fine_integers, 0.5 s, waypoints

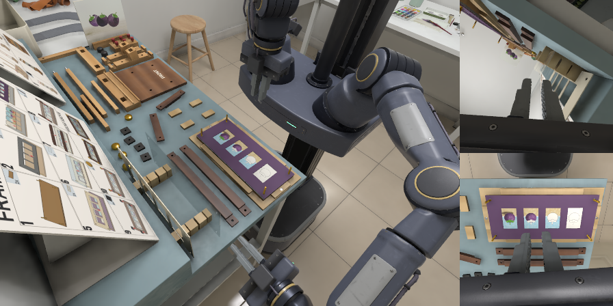R 299 5 224, 0 0 -100, -8 100 0, 14. L 556 229 67, -11 -96 -25, 90 1 -43, 13. Base. Camera 742 344 634, -47 -44 -77, -74 67 7
29891,466,22422,-1258,31365,24,1381,55552,22894,6692,12051,17204,-14347,1288,0,0,0

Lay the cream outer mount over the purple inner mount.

29877,461,22424,-1257,31369,25,1380,62301,22592,7387,13570,14646,-11474,1288,18,1,2
